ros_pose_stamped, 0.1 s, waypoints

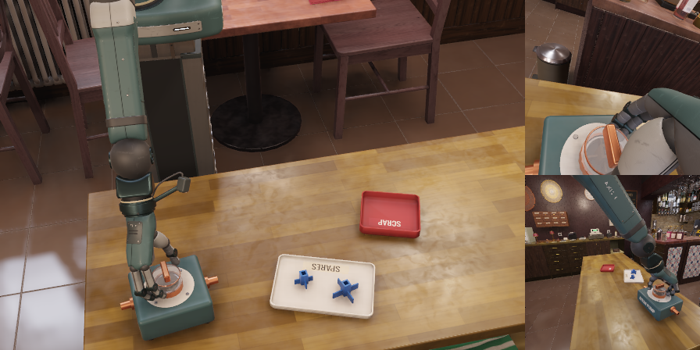R 729 53 893, -1 32 -95, 91 -39 -14, 58, tips 15 8 125, 21 80 125, 4 81 125. Camera 1498 205 1813, -75 4 -66, 9 100 -4
pose: {position: {x: 0.7291, y: 0.0532, z: 0.8929}, orientation: {x: -0.830, y: -0.534, z: -0.084, w: 0.138}}
gripper: {position: 0.0582}
thumb: {thumb_x: 0.0155, thumb_y: 0.0076, thumb_z: 0.1246}
index: {index_x: 0.0210, index_y: 0.0804, index_z: 0.1253}
middle: {middle_x: 0.0043, middle_y: 0.0812, middle_z: 0.1253}

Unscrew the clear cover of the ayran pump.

pose: {position: {x: 0.7290, y: 0.0529, z: 0.8940}, orientation: {x: -0.830, y: -0.535, z: -0.084, w: 0.138}}
gripper: {position: 0.0521}
thumb: {thumb_x: 0.0155, thumb_y: 0.0136, thumb_z: 0.1245}
index: {index_x: 0.0210, index_y: 0.0808, index_z: 0.1253}
middle: {middle_x: 0.0038, middle_y: 0.0809, middle_z: 0.1253}
